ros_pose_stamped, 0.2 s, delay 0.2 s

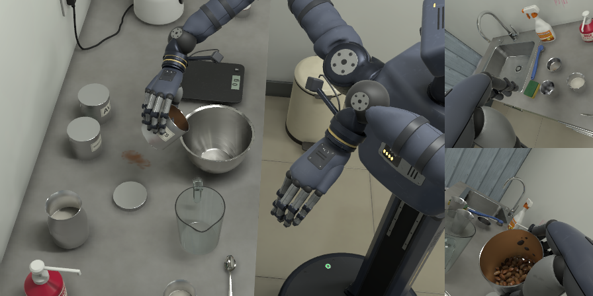R 410 -480 217, 40 36 -84, 74 41 53, 76, tips 15 2 124, 21 93 125, 4 93 125, -13 90 121, -27 90 109. L 440 -23 448, 0 0 -100, -100 0 0, 96, tips 15 12 123, 21 -106 124, 4 -106 125, -13 -107 122, -28 -104 102. Camera 1024 380 1410, -44 -46 -77, -76 65 4
right_pose: {position: {x: 0.4100, y: -0.4798, z: 0.2175}, orientation: {x: 0.471, y: 0.836, z: 0.269, w: 0.090}}
right_gripper: {position: 0.0762}
right_thumb: {thumb_x: 0.0145, thumb_y: 0.0021, thumb_z: 0.1245}
right_index: {index_x: 0.0211, index_y: 0.0932, index_z: 0.1254}
right_middle: {middle_x: 0.0039, middle_y: 0.0935, middle_z: 0.1252}
right_ring: {ring_x: -0.0129, ring_y: 0.0898, ring_z: 0.1215}
right_little: {little_x: -0.0271, little_y: 0.0900, little_z: 0.1087}
left_pose: {position: {x: 0.4403, y: -0.0229, z: 0.4476}, orientation: {x: 0.707, y: -0.707, z: 0.000, w: 0.000}}
left_gripper: {position: 0.0960}
left_thumb: {thumb_x: 0.0150, thumb_y: 0.0119, thumb_z: 0.1231}
left_index: {index_x: 0.0211, index_y: -0.1056, index_z: 0.1242}
left_middle: {middle_x: 0.0040, middle_y: -0.1062, middle_z: 0.1253}
left_ring: {ring_x: -0.0126, ring_y: -0.1069, ring_z: 0.1215}
left_little: {little_x: -0.0282, little_y: -0.1044, little_z: 0.1022}

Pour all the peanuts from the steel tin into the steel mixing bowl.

right_pose: {position: {x: 0.3757, y: -0.4616, z: 0.2155}, orientation: {x: 0.339, y: 0.894, z: 0.272, w: 0.108}}
right_gripper: {position: 0.0616}
right_thumb: {thumb_x: 0.0161, thumb_y: 0.0473, thumb_z: 0.1166}
right_index: {index_x: 0.0202, index_y: 0.0687, index_z: 0.1246}
right_middle: {middle_x: 0.0042, middle_y: 0.0800, middle_z: 0.1242}
right_ring: {ring_x: -0.0125, ring_y: 0.0838, ring_z: 0.1215}
left_pose: {position: {x: 0.4401, y: -0.0227, z: 0.4477}, orientation: {x: 0.707, y: -0.707, z: 0.000, w: 0.000}}
